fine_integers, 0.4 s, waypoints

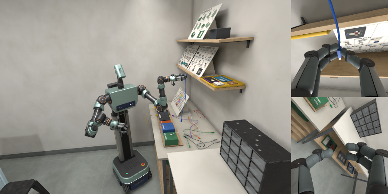R 575 -212 1132, 55 66 -51, 62 9 78, 24, tips 0 -21 129, 12 20 131, -12 20 131. L 538 466 1444, 62 77 13, -78 59 23, 3, tips 0 10 145, 12 -10 146, -12 -10 147. Base. Camera 1542 -608 1800, -80 49 -35, 54 84 -8
57480,-21155,113231,13977,22246,14765,2394,0,-2137,12948,1152,1967,13094,-1152,1968,13078,53761,46637,144434,-4845,14270,9206,272,0,997,14523,1152,-970,14636,-1152,-1001,14678,0,0,0

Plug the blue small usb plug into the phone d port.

57428,-21641,111304,14766,21775,14697,2400,0,-2145,12942,1151,1978,13086,-1151,1964,13069,58665,42187,145339,-3373,14622,7435,0,0,-326,13911,1151,43,14226,-1151,117,14175,2,-25,-3
